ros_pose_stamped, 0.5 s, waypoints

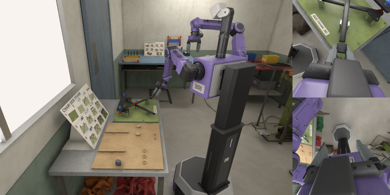R 357 -38 464, 0 0 -100, 0 -100 0, 94. L 488 230 74, -21 70 -68, 96 28 0, 29. Base. Camera -743 992 702, 80 -43 -41, -47 -88 1
right_pose: {position: {x: 0.3567, y: -0.0375, z: 0.4636}, orientation: {x: 1.000, y: 0.000, z: 0.000, w: 0.000}}
right_gripper: {position: 0.0940}
left_pose: {position: {x: 0.4878, y: 0.2300, z: 0.0741}, orientation: {x: -0.548, y: -0.735, z: -0.239, w: 0.320}}
left_gripper: {position: 0.0287}
base: {forward: 0.0000, left: 0.0000, turn_left: 0.000}

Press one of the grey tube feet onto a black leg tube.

right_pose: {position: {x: 0.3566, y: -0.0374, z: 0.4636}, orientation: {x: 1.000, y: 0.000, z: 0.000, w: 0.000}}
left_pose: {position: {x: 0.4857, y: 0.2369, z: 0.0631}, orientation: {x: -0.548, y: -0.735, z: -0.239, w: 0.319}}
left_gripper: {position: 0.0002}
base: {forward: 0.0000, left: -0.0001, turn_left: -0.001}
